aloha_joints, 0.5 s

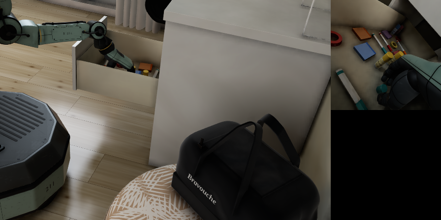R joints 29 0 86 -18 -58 25, 470 -265 327, -12 1 -99, 63 -77 -9, 33, tips 20 30 149, 31 82 150, 8 82 150, -13 49 80. Torso joints 320. Camera -809 -1072 1271, 75 34 -58, 48 -87 11
[0.513, -0.001, 1.503, -0.313, -1.019, 0.442, 0.28, 0.020, 0.030, 0.149, 0.031, 0.082, 0.150, 0.008, 0.082, 0.150, -0.013, 0.049, 0.080, 0.320]

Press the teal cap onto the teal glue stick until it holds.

[0.512, -0.001, 1.482, -0.318, -0.997, 0.451, 0.22, 0.020, 0.035, 0.149, 0.031, 0.078, 0.150, 0.008, 0.077, 0.150, -0.013, 0.049, 0.080, 0.320]
